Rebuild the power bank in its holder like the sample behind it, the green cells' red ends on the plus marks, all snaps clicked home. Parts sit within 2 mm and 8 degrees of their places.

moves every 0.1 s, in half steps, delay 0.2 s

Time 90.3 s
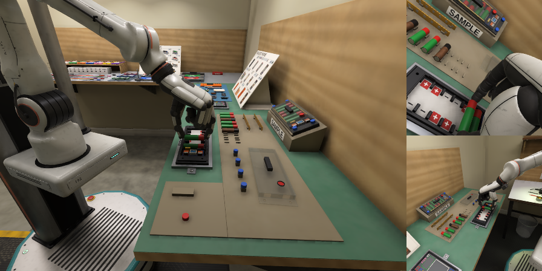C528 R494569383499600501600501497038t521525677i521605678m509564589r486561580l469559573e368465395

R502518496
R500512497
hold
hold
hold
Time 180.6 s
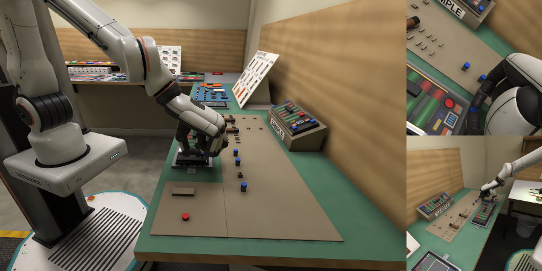C528 R501576359499600501600501500000t524551653i527579656m509564589r486561580l469559572e384466389

R497524497t504523489
R496528498i504478487m500501499
R496530498
R494534499
R493538501
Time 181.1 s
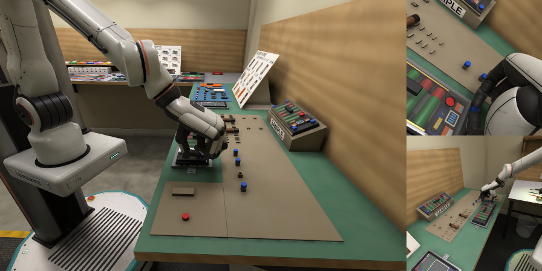C528 R500577358500600501600500499000t524552652i526579654m509564589r486561580l469559572e385466388

R493536501
hold
R494528499
R497518500
R498512501
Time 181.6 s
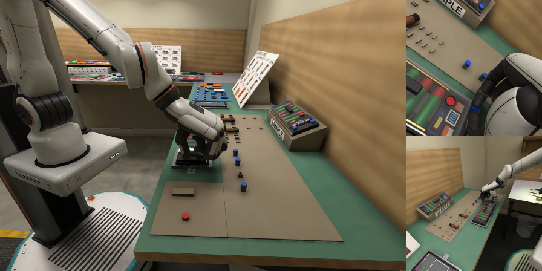C528 R500578358500600501600500499000t524552652i526579653m509564589r486561580l469559572e385466388

R500506500
Rt504523489
hold
hold
R499518498
R496528498
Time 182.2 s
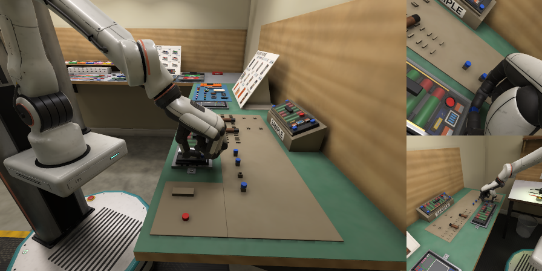C528 R500577359499600501600501500000t524551653i526579655m509564589r486561580l469559572e384466388

R493534498
R493540498
R492540499
hold
R491538502
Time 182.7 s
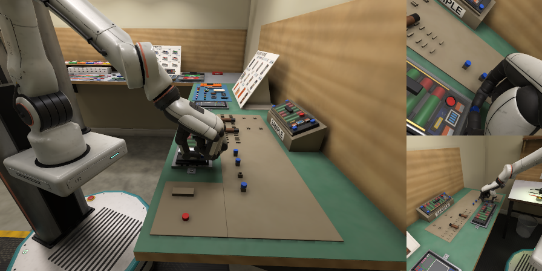C528 R501578358501600501600499499000t524551651i527579653m509564589r486561580l469559572e385466388

R488538505i504479490
hold
hold
R489538499
R491538495
R491538495
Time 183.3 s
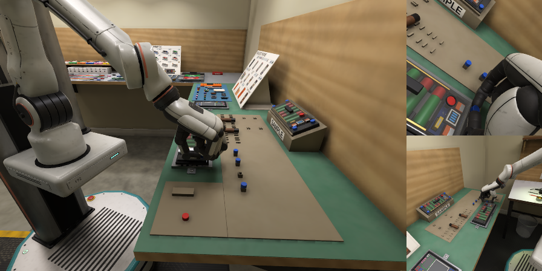C528 R500578359501600501600499499000t524552651i527579653m509564589r486561580l469559572e384466388

hold
R495538497
R497538497
hold
R496538498
